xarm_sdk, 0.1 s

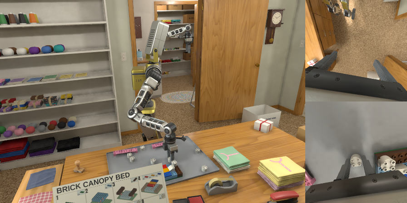R 131 -567 25, 0 0 -100, 34 -94 0, 34. L 385 337 567, 0 0 -100, 0 100 0, 110. Base. Camera 48 -1600 795, -1 94 -35, 100 -1 -4
right.set_servo_cartesian([131.2, -566.7, 24.9, 179.9, -0.2, 20.0])
right.set_gripper_position(266)
left.set_servo_cartesian([385.4, 337.3, 567.5, -180.0, 0.0, -179.9])
left.set_gripper_position(850)
base.move(0.0, 0.0, 0.0)

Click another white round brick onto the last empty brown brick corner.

right.set_servo_cartesian([131.2, -566.8, 25.1, 179.9, -0.2, 20.2])
right.set_gripper_position(174)
